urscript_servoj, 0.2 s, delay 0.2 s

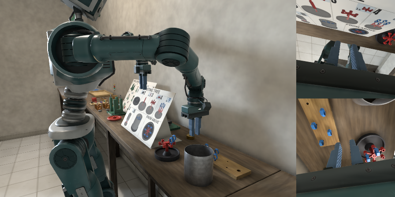R joints 90 34 -115 91 -90 65 -52, 482 -167 125, 0 0 -100, -95 -33 0, 20. L joints 117 44 -111 133 -78 75 -78, 315 140 286, 1 0 -100, 30 -95 1, 25. Torso joints 490. Base. Camera 158 -902 425, 17 97 -19, 98 -18 -2
servoj([1.5759, 0.5882, -2.0035, 1.5847, -1.5672, 1.1411, -0.9087]) # right
rq_move(209) # right
servoj([2.0389, 0.7597, -1.9455, 2.3237, -1.3554, 1.3123, -1.3615]) # left
rq_move(197) # left
set_torso([0.490])
set_base([0.000, 0.000, 0.0000])

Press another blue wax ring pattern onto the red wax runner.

servoj([1.4547, 0.5311, -1.9748, 1.2311, -1.5082, 1.0971, -1.1754]) # right
set_base([0.000, 0.000, 0.0003])
